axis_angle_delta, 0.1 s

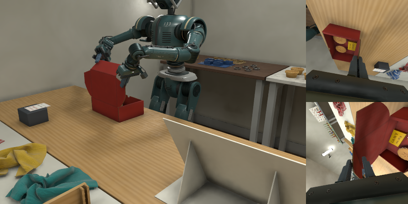R 542 -79 279, 71 57 -40, -49 0 -87, 30. L 592 212 220, -1 -53 -85, 100 0 0, 2. Base. Camera 1403 1293 586, -65 -69 -32, -73 69 -1

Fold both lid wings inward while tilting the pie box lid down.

right position: -0.1 -3.1 0.2; rotation: 0.00 1.00 0.00 7.1
left position: 0.0 0.0 0.0; rotation: -0.61 0.76 -0.23 0.2; gripper: 0.3
base: 0.0 0.0 0.0
